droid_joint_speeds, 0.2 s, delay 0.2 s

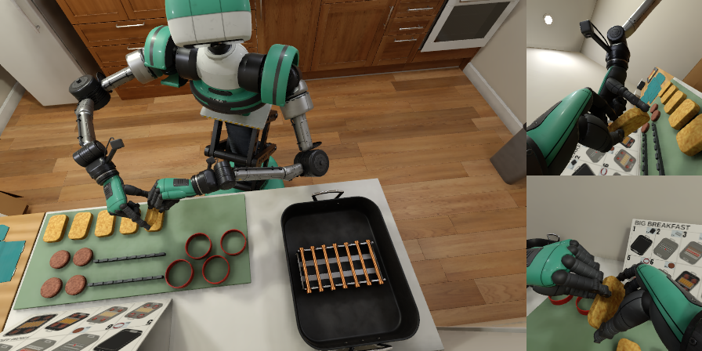R joints 79 52 -68 102 94 -40 27, 554 -47 172, -8 62 -78, 90 39 21, 67, tips 16 -10 124, 15 99 125, 6 44 64, -10 42 56, -22 42 51. L joints 43 33 -38 116 57 -34 -25, 541 -28 186, 62 -46 -64, -15 73 -67, 6, tips 15 -31 124, 16 -60 125, 7 -44 67, -10 -40 60, -21 -40 54. Torso joints 243. Base. Camera 721 369 846, -48 -17 -86, -30 95 -2

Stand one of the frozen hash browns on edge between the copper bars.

[0.00, 0.00, 0.00, 0.00, 0.00, 0.00, 0.00, 0.29, -0.001, -0.026, -0.007, 0.000, 0.020, -0.003, 0.000, 0.000, 0.000, 0.000, 0.000, 0.000, 0.000, 0.000, 0.000, 0.00, 0.00, 0.00, 0.00, 0.00, 0.00, 0.00, 1.00, 0.000, 0.000, 0.000, 0.000, 0.000, 0.000, 0.000, 0.000, 0.000, 0.000, 0.000, 0.000, -0.002, -0.004, -0.005, 0.000, 0.000, 0.000, 0.00]
